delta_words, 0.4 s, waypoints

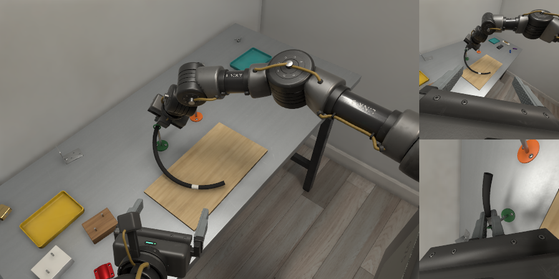R -187 784 762, -42 79 45, 82 55 -19, 11. L -93 553 309, 16 39 91, 98 1 -18, 110. Camera 1688, -3 76 65, 100 4 0

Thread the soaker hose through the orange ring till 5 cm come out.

R right 1 down 2 away 11 tipnear 1 cw 4 tipleft 2 close 11 L right 0
